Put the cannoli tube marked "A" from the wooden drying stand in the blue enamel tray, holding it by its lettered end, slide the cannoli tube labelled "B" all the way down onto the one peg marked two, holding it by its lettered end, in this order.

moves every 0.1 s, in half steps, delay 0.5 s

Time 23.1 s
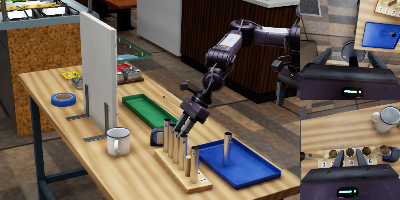C522 R525688633446581478462500593035e588620718 L608643586500600500453500588110e681573570

hold
hold
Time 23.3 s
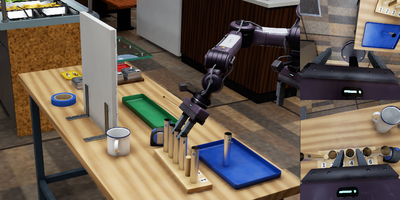C522 R525689633446581478462500593035e588620718 L608643586500600500453500588110e681573570

hold
hold
hold
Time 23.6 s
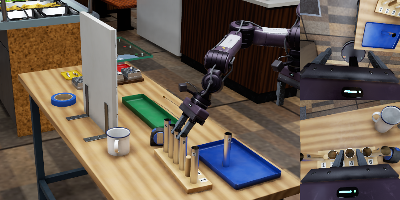C522 R525689633446581478462500593035e588620718 L608643586500600500453500588110e681573570

hold
R504476501
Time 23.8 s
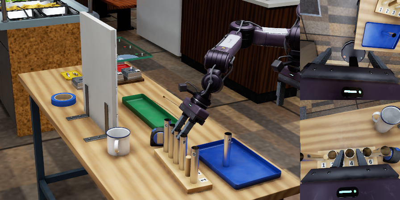C522 R525689633446581478462500593029e588620718 L608643586500600500453500588110e681573570

R504450501
R504430499
R502420500e504462491
R502414500
